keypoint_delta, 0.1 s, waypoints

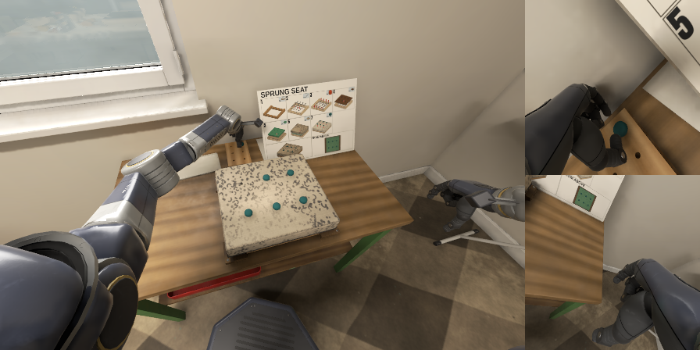R 464 446 253, -1 100 0, 13 0 99, 54, tips 15 0 124, 15 94 125, 6 44 75, -10 41 66, -21 39 59. L -100 568 676, 0 100 5, 0 5 -100, 18, tips 17 -24 106, 17 -70 107, 7 -43 74, -10 -41 66, -21 -39 59. Base. Head 11 50. Camera 610, 0 77 64, 100 0 0

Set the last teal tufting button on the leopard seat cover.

R501499500500501504498501495i500500500m500500500r500500499l501500498 L500510500501501496501500505t500500500i500499501m500500500r500500500l500500500 B500500500 E497501
